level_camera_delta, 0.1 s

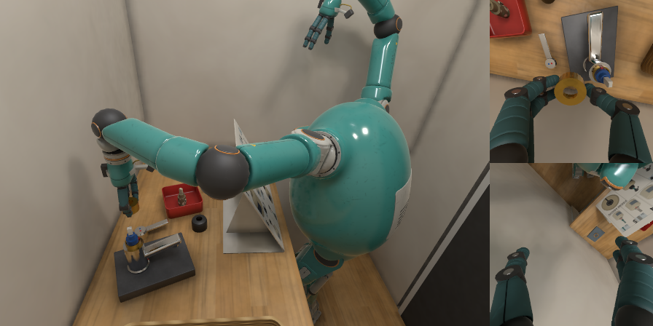R 279 168 1091, -15 98 13, -64 0 -77, 126, tips 0 -75 146, 12 74 147, -12 74 147. L -282 507 549, -1 100 1, 23 1 -97, 35, tips 0 26 145, 12 -26 147, -12 -26 146. Base. Camera 703, 3 55 84, 100 -5 0

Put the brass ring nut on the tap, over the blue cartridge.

R500500500 L511483458499480499485t500474490i500520493m500520493 B500500500
